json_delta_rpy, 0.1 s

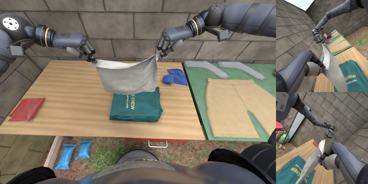R 493 -136 1215, -3 42 -91, -8 90 42, 0, tips 8 42 124, 18 45 124, 6 45 63, -10 43 56, -22 42 51. L 491 144 1215, 4 -42 -90, -9 90 -43, 0, tips 11 -41 125, 17 -49 125, 6 -45 63, -10 -43 56, -22 -42 51. Base. Head -5 55. Camera 122 -7 1496, 57 -5 -82, -9 -100 0

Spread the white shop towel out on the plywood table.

{"right": {"position": {"x": 0.1, "y": 0.2, "z": -0.4}}, "base": {"forward": 0.0, "left": 0.0, "turn_left": 2.3}}
